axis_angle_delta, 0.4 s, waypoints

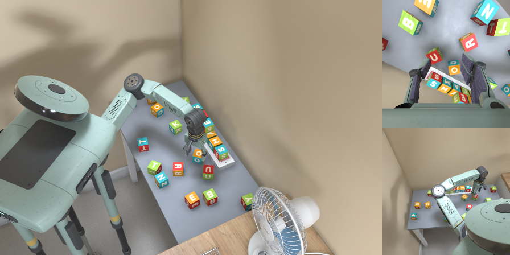R 452 -393 180, 1 0 -100, 12 99 1, 68. Camera -559 -819 1620, 60 27 -75, 39 -92 -1

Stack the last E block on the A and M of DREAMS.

position: -10.5 -3.3 -3.0; rotation: 0.00 0.01 -1.00 21.2
